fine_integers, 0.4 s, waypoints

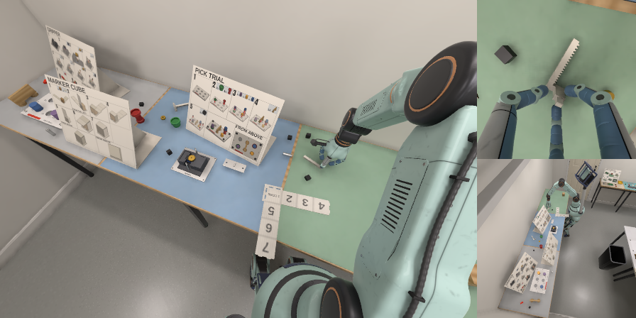R 466 -123 34, 0 0 -100, 80 -61 0, 32, tips 0 -24 147, 20 12 147, -21 12 147. Base. Head 5 59. Camera 40 216 706, 52 5 -86, 10 -100 0
46635,-12279,3432,28153,13938,-58,3153,0,-2360,14702,2038,1175,14665,-2089,1218,14659,0,0,0,952,10258

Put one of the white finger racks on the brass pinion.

46638,-12286,3437,28153,13935,-55,1505,0,-1481,14658,1276,739,14678,-1269,726,14674,-4,-8,0,952,10258
